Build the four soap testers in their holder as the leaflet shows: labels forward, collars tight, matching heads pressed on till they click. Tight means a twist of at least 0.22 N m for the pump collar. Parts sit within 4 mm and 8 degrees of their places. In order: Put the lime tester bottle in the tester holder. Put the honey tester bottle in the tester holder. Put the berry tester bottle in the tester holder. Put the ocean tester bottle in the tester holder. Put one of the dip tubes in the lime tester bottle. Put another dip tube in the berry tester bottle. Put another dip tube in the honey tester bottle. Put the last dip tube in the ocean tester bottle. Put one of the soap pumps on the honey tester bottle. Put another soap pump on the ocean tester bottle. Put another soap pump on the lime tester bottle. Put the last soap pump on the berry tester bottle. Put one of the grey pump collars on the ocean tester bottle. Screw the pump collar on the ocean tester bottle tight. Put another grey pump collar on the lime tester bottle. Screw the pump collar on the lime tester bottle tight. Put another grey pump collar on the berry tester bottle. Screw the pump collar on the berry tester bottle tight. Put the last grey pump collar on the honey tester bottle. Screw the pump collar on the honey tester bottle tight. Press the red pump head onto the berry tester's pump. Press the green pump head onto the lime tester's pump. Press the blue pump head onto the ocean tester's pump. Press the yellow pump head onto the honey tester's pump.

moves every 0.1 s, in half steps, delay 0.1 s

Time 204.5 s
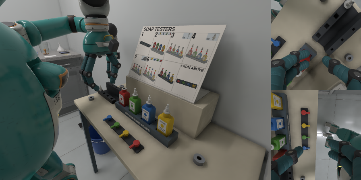C526 R474537339500600500431500428049t500467645i512532647m488532646e500468270 L466563420500600500516500599024t500521645i512480647m488480647e406494458

L422546581
L423544579
R500500500 L425546578
L427554575
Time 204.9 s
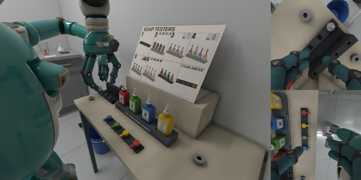C526 R474538339500600500431500428049t500467645i512532647m488532646e500468270 L449573438500600499516501599024t500521645i512480647m488480647e385496465

L435562566
L458564543e463508503
L480564520
L495558506
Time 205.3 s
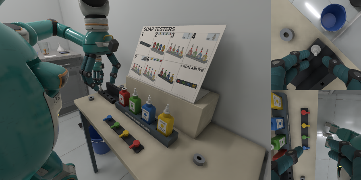C526 R474538339500600500431500428049t500467645i512532647m488532646e500469270 L437586449500600499516501599024t500521645i512480647m488480647e371498466

L502544501
L500526500
hold
hold
